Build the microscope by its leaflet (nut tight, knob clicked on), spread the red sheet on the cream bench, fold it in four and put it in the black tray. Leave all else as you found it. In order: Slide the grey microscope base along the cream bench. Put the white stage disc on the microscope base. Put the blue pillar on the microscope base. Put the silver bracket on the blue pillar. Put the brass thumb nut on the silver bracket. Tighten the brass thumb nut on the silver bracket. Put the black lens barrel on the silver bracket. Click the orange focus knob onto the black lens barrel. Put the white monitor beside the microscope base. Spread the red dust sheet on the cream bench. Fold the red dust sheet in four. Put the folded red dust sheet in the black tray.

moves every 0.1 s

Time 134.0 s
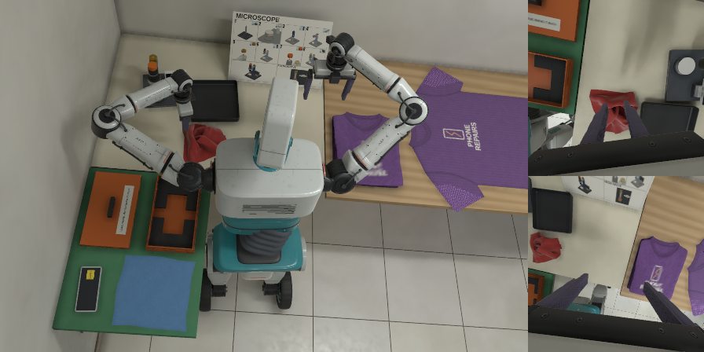C562 R595862524500600500600500505128e651808476 L469916521500600500471500596037e415839469

R487511502500504500460 L501503497500510500500
R476520503499507500460 L501506495500518500500
R467527505498510501500 L502507493500525500500
R462531506499511501500e474494519 L502508492500529500500
R460533506499511501460e471494519 L502509492500530500500
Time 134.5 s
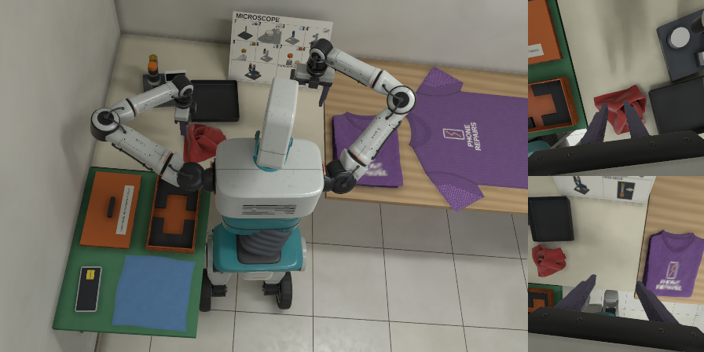C562 R579875526500600498599500489081e642805483 L470919518500600500512500599037e414842468

R459533505499512501460e469497521 L502509491500530500500
R459533506499512502462e468500522 L502509491500531500500
R459533507499512502500e467502522 L502508491500531500500
R459534506499512502500e465505522 L502508491500531500500
R459534506499512502500e463507521 L502509491499531500500
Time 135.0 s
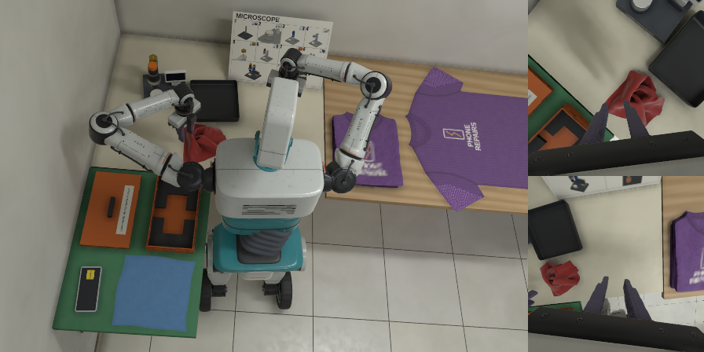C562 R556894529498600495595500467036e623806495 L471924513500600500565500576037e413844467

R459533507499512501500 L502509491499530500500
R459533507499512501500 L502509491500530500500
R459534506499512502500 L502509491500531500500
R459533507500512502500 L503508492500531500500e498502498
R459533507500512501500 L503508492500531500500e499499498
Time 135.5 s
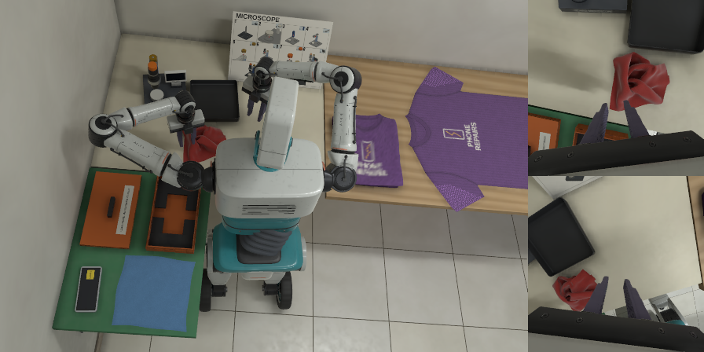C562 R534912533495600493585500447036e601814506 L472929508500600500596500527037e412846466

R458533507499512501500 L502509491500531500500
R459533507499512502500 L502509491500530500500
R459533507500512502500e467533511 L502508492500530500500
R459533507500512501500e471542512 L501508493500529500500
R460533507499512501500e474549511 L501513494499522500500
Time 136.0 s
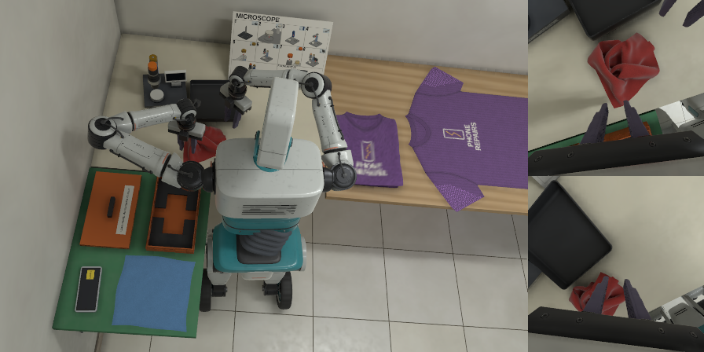C562 R512930536493599492571499429036e581832512 L473934504500600500596500472037e411848465

R463530507499511502500e477548507 L502517495500514500500
R473523506500509501500e484538502 L501515497500507500500
R483514504501506501500e488525501 L500510498
R492506503e495510500 L500505500
Re499503501
